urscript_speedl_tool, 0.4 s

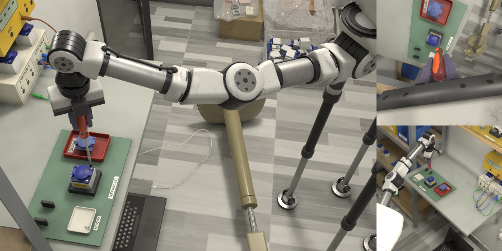R -247 806 630, -6 100 0, 92 6 38, 22. Base. Camera 1066, 0 79 61, 100 0 0

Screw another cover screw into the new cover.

speedl(in_tool([-0.002, 0.000, 0.026, 0.00, 0.00, 0.27]), a=5)
rq_move(254)
set_base([0.000, 0.000, 0.000])
